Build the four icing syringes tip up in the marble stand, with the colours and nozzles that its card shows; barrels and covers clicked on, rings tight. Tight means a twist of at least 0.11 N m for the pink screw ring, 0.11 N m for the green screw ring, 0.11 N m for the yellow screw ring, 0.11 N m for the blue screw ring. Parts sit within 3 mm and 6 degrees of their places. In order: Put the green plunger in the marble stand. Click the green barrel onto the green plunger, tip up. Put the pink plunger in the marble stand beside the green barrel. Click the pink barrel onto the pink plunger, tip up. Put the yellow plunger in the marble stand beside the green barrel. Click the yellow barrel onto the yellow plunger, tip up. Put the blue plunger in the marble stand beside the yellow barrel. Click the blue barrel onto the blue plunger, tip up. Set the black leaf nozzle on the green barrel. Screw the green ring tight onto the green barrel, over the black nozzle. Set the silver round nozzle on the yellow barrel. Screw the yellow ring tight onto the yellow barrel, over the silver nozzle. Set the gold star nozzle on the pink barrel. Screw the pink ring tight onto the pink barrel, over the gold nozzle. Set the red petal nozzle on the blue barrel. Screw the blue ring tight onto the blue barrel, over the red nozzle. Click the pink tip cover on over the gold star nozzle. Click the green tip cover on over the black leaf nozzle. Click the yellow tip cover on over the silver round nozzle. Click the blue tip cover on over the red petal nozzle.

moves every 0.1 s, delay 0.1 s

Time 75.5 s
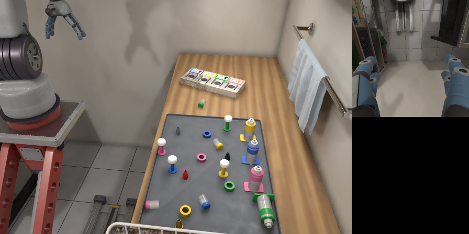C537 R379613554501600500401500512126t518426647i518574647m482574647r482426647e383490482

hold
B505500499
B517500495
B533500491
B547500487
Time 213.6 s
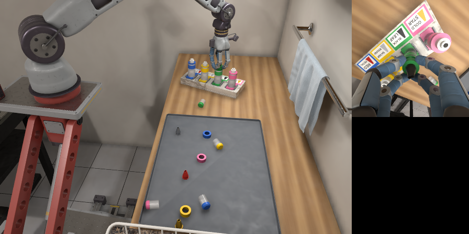C537 R550652553500600500535500406015t519486646i518516646m482505646r482494646e479541514

R500501501499537501500t500515494i500482493m500479488r500518490
R500501501499534501500i500484494
R500500501500529500500i500484493
R499500500500518500500
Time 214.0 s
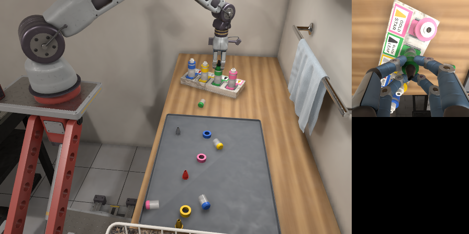C537 R550653554500600499484499401012t519486646i518514645m482503646r482497644e479542515

hold
hold
Ri501486494m500480489
R500500500500502500500
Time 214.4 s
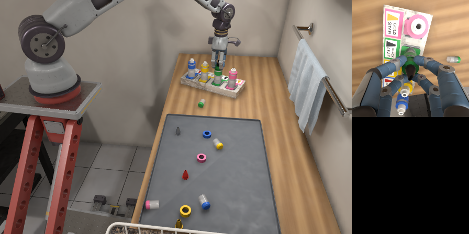C537 R550652554500600499469499405011t519486646i518514645m482504646r482497644e479541515

R500500500500507500500
R499500500500512500500
R499500500500515500500
R500500500500515500500
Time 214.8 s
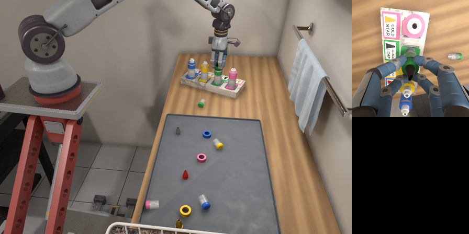C537 R549653554500600500459500409011t519486646i518513645m482505646r482498644e479541515

R500500500500510501500t499515493i501487495r500513493
hold
Ri500485493
R500500500500502500500
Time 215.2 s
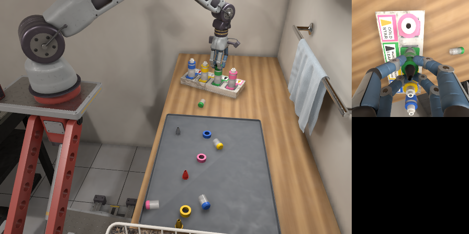C537 R550652554500600500451500413011t519486646i518513645m482507647r482499643e479541515

R499500500500501500500t499514494
R499500500500494500500t499509496i500491496m500485492r500505497
R499500500500487500500t499500499i500501500m500501497r500490502
R499500500500485500500t499493500i500508501m500514499r500480503
R499499500500487500500t499493500i500509502m500518500r500478504
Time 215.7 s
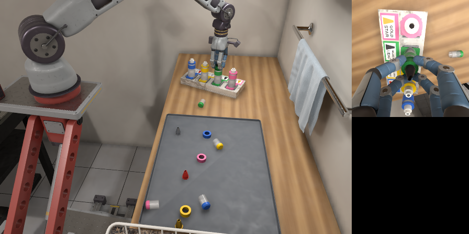C537 R549652554500600500460500409013t519485646i518513645m482506646r482498643e479541515

R500499501500492500500t499494500i500510502m500516501r500479504
Ri500505501m500507501r500491502
R500500500500499500500t500499500i500501500m500501500r500499500
Rt500501500m500499500
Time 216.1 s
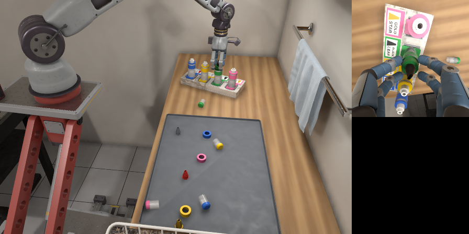C537 R549652554500600500471500404030t518477646i518523647m482523646r482476647e479541515

Rm500499500
hold
R500499500t500499500m500501500
R500494500
R500485500
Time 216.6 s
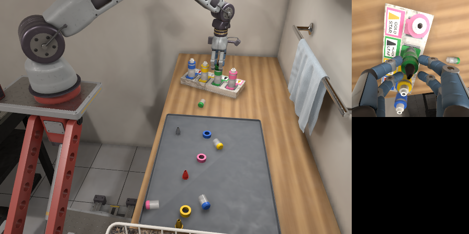C537 R549652554500600500472500404029t518478646i518523647m482522646r482477647e479541515

R499470497
R495458492
R486460477500502500500
R477473463500505501500
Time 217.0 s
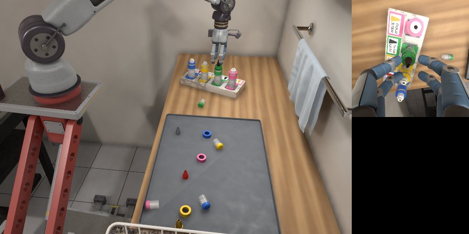C537 R548641552500600500472500404030t518477646i518523647m482523646r482477647e476533512

R472494454500508501500
R470513451500510500500
R470523451499511500500
R470525451499512500500
